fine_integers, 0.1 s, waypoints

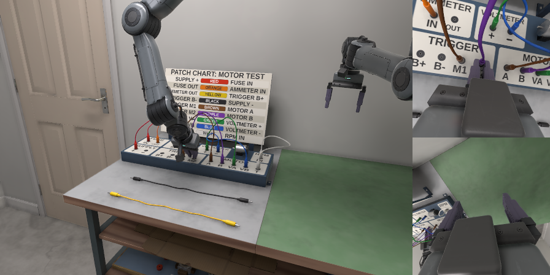R 369 -78 1121, 0 2 -100, 1 -100 -2, 94. L 64 391 932, 62 13 -77, 20 -98 -1, 11. Base. Camera -732 -156 1353, 80 49 -34, 52 -85 1
36927,-7750,112125,-31198,-215,-76,9400,6390,39067,93225,-28772,-2822,-10306,1145,0,0,0

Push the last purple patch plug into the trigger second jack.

36973,-7781,112113,-31261,-113,-72,9400,6137,38673,91707,-28836,-2748,-10104,38,-5,10,0
